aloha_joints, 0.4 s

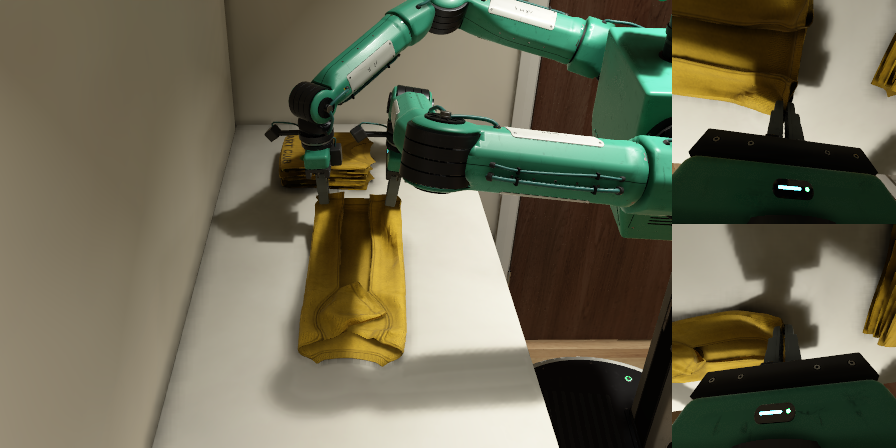R joints 106 8 -122 67 -59 73 46, 680 -29 82, -9 0 -100, 6 -100 0, 5. L joints 100 13 -105 101 -91 76 91, 543 -33 83, 14 0 -99, 6 -100 1, 4. Torso joints 555. Base. Camera 492 1264 862, 11 -83 -54, -99 -12 -1
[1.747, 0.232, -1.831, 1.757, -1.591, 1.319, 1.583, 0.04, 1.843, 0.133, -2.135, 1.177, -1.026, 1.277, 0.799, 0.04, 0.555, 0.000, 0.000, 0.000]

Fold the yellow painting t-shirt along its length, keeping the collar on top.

[1.781, 0.318, -1.794, 1.825, -1.568, 1.319, 1.566, 0.04, 1.878, 0.068, -2.120, 1.125, -1.010, 1.353, 0.821, 0.05, 0.555, 0.000, 0.000, 0.000]
